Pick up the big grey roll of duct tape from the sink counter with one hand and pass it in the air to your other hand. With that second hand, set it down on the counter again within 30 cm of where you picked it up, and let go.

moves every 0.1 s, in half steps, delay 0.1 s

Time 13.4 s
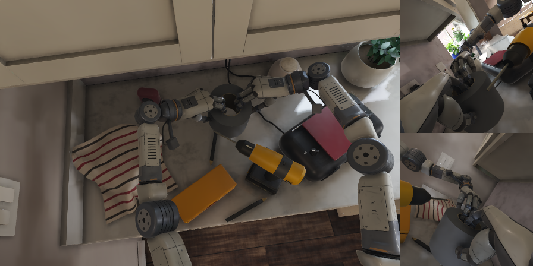C569 R532685341446582481416445504037t515519624i523572625m507569625r490540561l479540555e594647290 L508683337548587513422549461032t515478624i524430625m507431625r490457556l478458551e471662260

Rt502524494i499487497m499488496l500500498
Rr500501497l500501498
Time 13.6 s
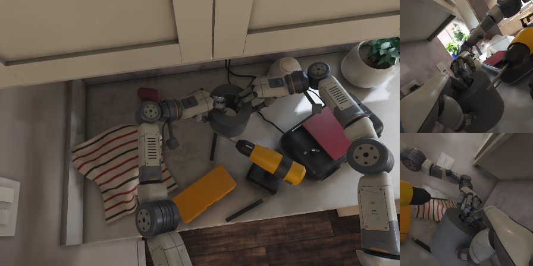C569 R532685341446582481416445504036t515519624i523572625m507569625r490540560l479540554e594647290 L508683337548587513422549461032t515478624i524430625m506431625r490457556l478458551e471662260

Rt502524494l500501498
Ri499487497
Lt502481495i499508498m500510496
Rr499501499l500501499 Lt501494499i500503500m500503499
R503500499500500500500 Lt500501500i500499500m500499500
Lt500503500i500497500m500497500
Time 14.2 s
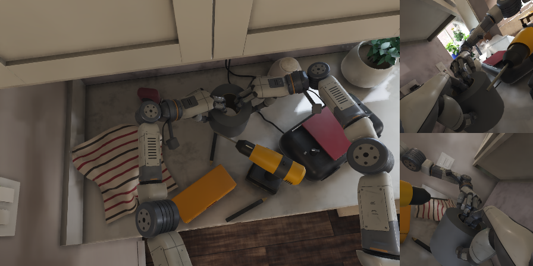C569 R532685341446582481416446504035t515519624i523571625m507568625r490541557l479541552e594647290 L508683337548587513422549461033t515478624i524429625m507430625r490457556l478458551e471662260

R502498501m499490496r500502499 Lt500505500i500496500m500496500
Lt500516500i500483500m499483500r500502504l501502502
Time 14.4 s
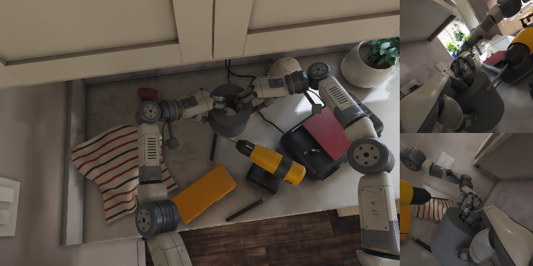C569 R532685341446582481416446504035t515519624i523571625m506567624r490541556l478542551e594647290 L508683337548587513422549461038t515480624i524427625m507427626r490457556l478458551e471662259

Rt502521495i499489497m499492497 Lt500520500i500478500m499475499r500501503l501503503
Rt502517496i499492498m500494498 L500500500t500515500i500484500m500482499r500502507l500502505
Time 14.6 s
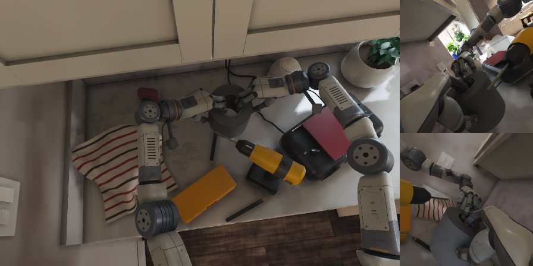C569 R532686341446582481416446504035t515519624i523571625m506567624r490543556l478542551e594647290 L508683337548587513422549461048t515485624i524422626m507423626r490458557l478459552e471662259

Lm500493500r500500504
Lm500501500r500500504l500500502
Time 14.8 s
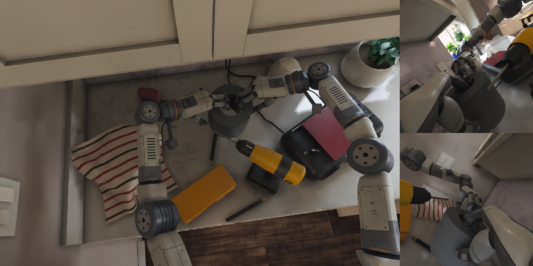C569 R532685341446582481416446504036t515518624i523571625m506567624r490543556l478542551e594647290 L508683337548587513422549461077t515498624i524407626m506405625r490459560l479461554e471662259

Rm500495499 Lr500500502l501500502
L501498498r500500502
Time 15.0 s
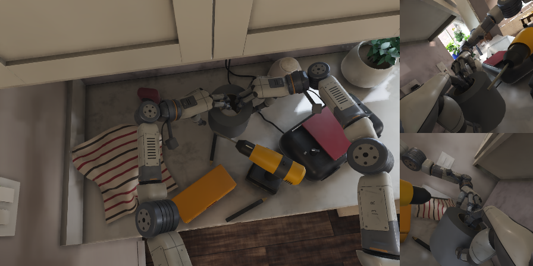C569 R532685341446582481416446504036t515518624i523571625m506567624r490543556l478542551e594647290 L508683337548587513422549461079t515500624i524406626m506405625r490459563l478461556e471662260

L501496498r500500502
L500496500l500500502
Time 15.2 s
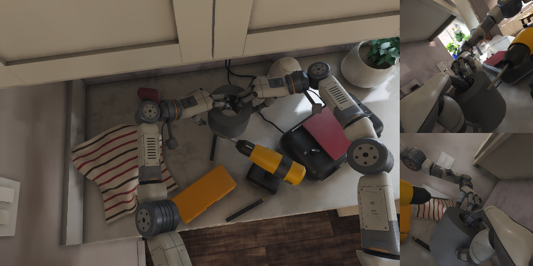C569 R532685341446582481416446504036t515518624i523571625m506567625r490543556l478542551e594647290 L508683337548587513422549461079t515500624i524406626m506406625r490459564l479461558e471662259

L500492500r500501501
L498478499r500501501
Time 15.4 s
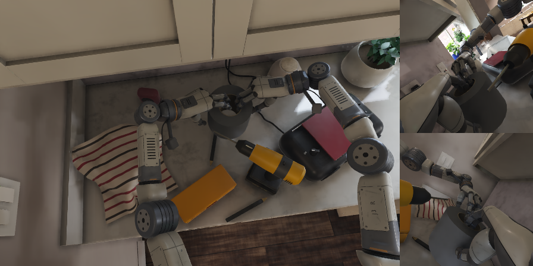C569 R532685341446582481416446504036t515518624i523571625m506567625r490543556l478542551e594647290 L508683337548587513422549461079t515500624i524406626m506406625r490459565l479461559e471662260

L491462496
L473454486501500498500
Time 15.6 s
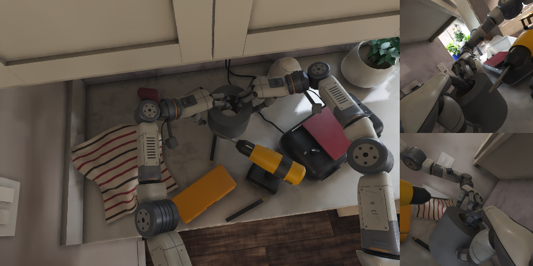C569 R532685341446582481416446504036t515518624i523571625m506567625r490543556l478542551e594647290 L508681337548587513422549461079t515500624i524406626m506406625r490460566l479461559e471661260

R499498502 L453452476501500496500
R492506510499508502500 L435470467502502494500e457496477
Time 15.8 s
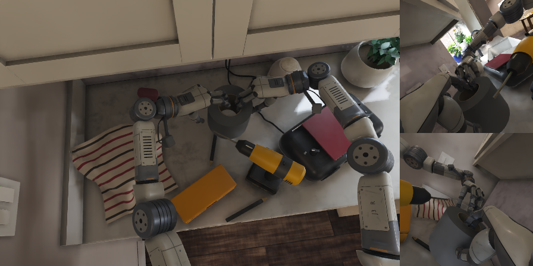C569 R532685341446582481416446504036t515518624i523571625m506567625r490543556l478542551e593647291 L504674335549586513423550461079t515500624i524406626m506406625r490460566l479461559e467659258

R481518523499516502500 L429490462503504493500e457504473
R471530536499524502500 L439504469503502493500e464512476
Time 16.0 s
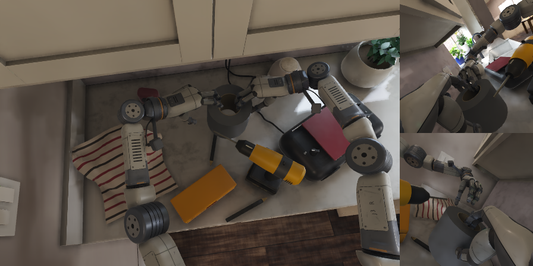C569 R531687343445582483416446507036t515518624i523571625m506567625r490543556l478542551e593648291 L496672331551585514423552462079t515500624i524406626m506406625r490460566l479461559e462659255

R462534545499530502500 L458508480502502494500e479508481
R460536549499536502500t501519496i499491498m499493497 L479504488
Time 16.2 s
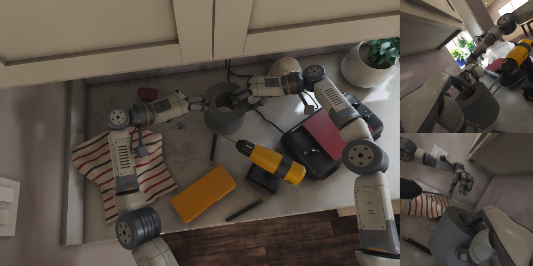C569 R528689346444582487417446513036t515518624i523571625m506567625r490543556l478542551e592650291 L492672329553584514424554463079t515500624i524406626m506406625r490460566l479461559e460660254

R463532548497538501500t501522496i499489498m499492497 L493500495
R467528543498540499500t502524494i499488497m499491496
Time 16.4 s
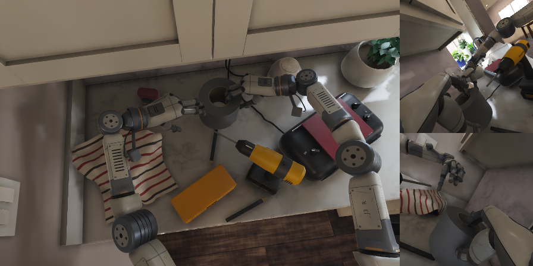C569 R524693351443582493419446524036t515518624i523571625m506567625r490543556l478542551e590652291 L489673327554583515425555464079t515500624i524406626m506406625r490460566l479461559e459660253

R471524536498538495500t502526494
R478522530498536493500t503528493i499486497m500489496
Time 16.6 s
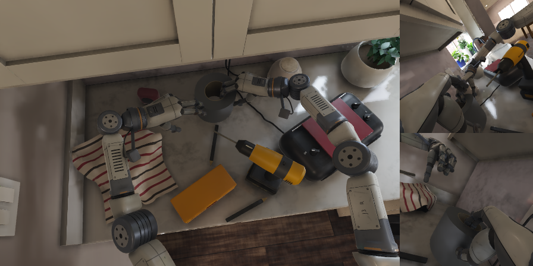C569 R520697356443582501423447536036t515518624i523571625m506567625r490543556l478542551e589652291 L489673327554583514425555464079t515500624i524406626m506406625r490460566l479461559e459660253

R481524523499534491500
R491530514500522494500
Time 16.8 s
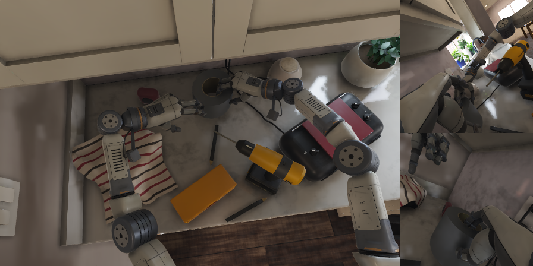C569 R517701360447584509428450549035t514518624i523570625m506566624r490543556l478542551e588650291 L489673327554583514425555464079t515500624i524406626m506406625r490460566l479461559e459660253

R495532507501510496500
R499534504501504498500t502524494i499489497m500492497
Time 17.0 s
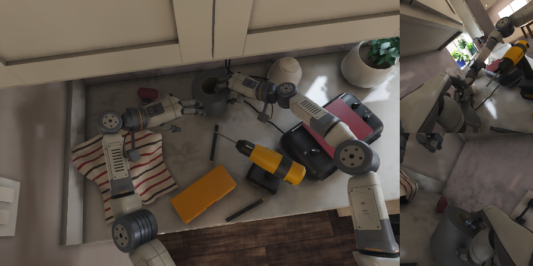C569 R516703362450586512430452553035t514518624i524570625m506566624r490543556l478542551e588651291 L489673327554583514425555464079t515500624i524406626m506406625r490460566l479461559e459660253

R499524502t502520496i499491498m500494498
R500514500
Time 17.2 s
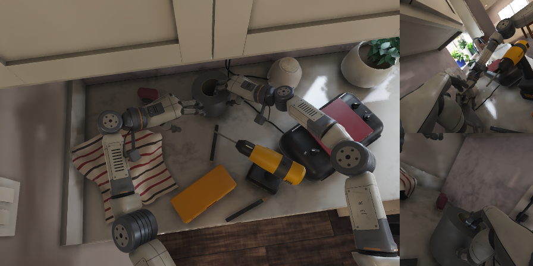C569 R516707362451586513431452554035t514518624i524570625m506566624r490543556l478542551e587653291 L489673327554583514425555464079t515500624i524406626m506406625r490460566l479461559e459660253

hold
hold
